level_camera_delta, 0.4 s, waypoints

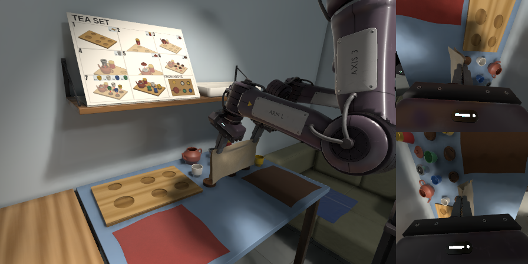R 239 282 816, -21 94 27, 58 34 -74, 2. L 85 283 694, -21 94 26, -58 -33 74, 2. Base. Camera 502, 1 31 95, 100 -5 0

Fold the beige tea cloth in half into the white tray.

R509439558513500510498 L510438558514500511498 B500500500
